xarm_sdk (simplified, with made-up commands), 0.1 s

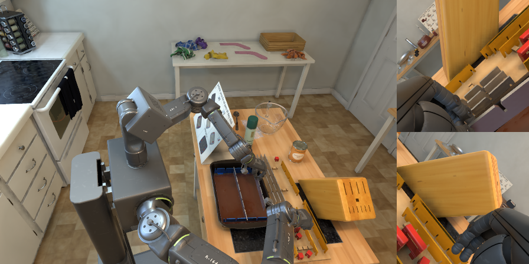R 561 -254 1063, 17 1 -99, 99 3 17, 13, tips 12 27 104, 20 52 105, 5 52 105, -8 33 55, -18 33 50. L 558 13 1020, 4 -1 -100, -97 24 -5, 0, tips 12 -36 104, 21 -44 105, 6 -45 105, -8 -35 48, -18 -35 43. Base. Camera 41 -575 1894, 27 72 -64, 94 -33 3
right.set_servo_cartesian([560.6, -254.3, 1063.0, 170.4, -0.2, 91.8])
right.set_gripper_position(133)
right.move_thumb(12.2, 26.7, 104.3)
right.move_index(19.8, 51.8, 105.0)
right.move_middle(5.3, 51.9, 105.5)
right.move_ring(-7.9, 33.4, 55.0)
right.move_little(-18.3, 32.9, 49.6)
left.set_servo_cartesian([557.6, 13.4, 1020.3, -177.4, 0.1, -103.8])
left.set_gripper_position(0)
left.move_thumb(11.8, -35.6, 104.0)
left.move_index(20.6, -43.7, 105.4)
left.move_middle(5.5, -44.7, 104.9)
left.move_ring(-8.1, -35.3, 47.5)
left.move_little(-18.2, -34.8, 43.3)
base.move(0.0, 0.0, 0.0)

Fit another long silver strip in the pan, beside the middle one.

right.set_servo_cartesian([560.6, -254.4, 1063.0, 170.4, -0.2, 91.8])
right.move_thumb(12.3, 26.2, 103.7)
right.move_index(20.3, 52.2, 105.3)
right.move_middle(5.3, 51.8, 105.5)
right.move_ring(-7.9, 33.4, 55.1)
right.move_little(-18.1, 32.9, 48.9)
left.set_servo_cartesian([523.3, 6.7, 999.5, -177.4, 0.3, -104.2])
left.move_thumb(19.3, -73.6, 76.7)
left.move_index(13.5, -22.5, 92.9)
left.move_middle(3.1, -24.8, 91.8)
left.move_ring(-8.2, -35.5, 47.5)
left.move_little(-17.8, -34.1, 43.9)
base.move(0.1, -0.1, 0.0)
